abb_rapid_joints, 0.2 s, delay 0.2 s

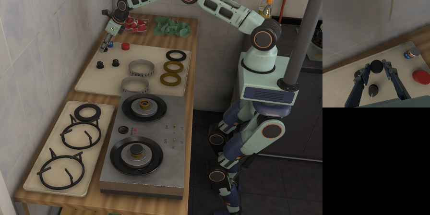R joints 19 67 1 51 8 36 -17, 794 -221 878, 45 -5 -89, -11 -99 0, 44. Torso joints 377. Base. Camera 302 1352 1785, 8 -78 -62, -99 -15 5
MoveAbsJ [18.5,67.1,1.1,50.6,7.9,36.2,-17.4], vmax, fine, tool0;
g_MoveTo 43.8;
Set_torso [376.6];
Set_base [0.0,0.0,0.0];

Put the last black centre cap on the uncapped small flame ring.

MoveAbsJ [14.3,53.3,0.6,72.0,7.8,28.1,-14.8], vmax, fine, tool0;
g_MoveTo 38.1;
Set_base [-0.1,0.0,0.0];
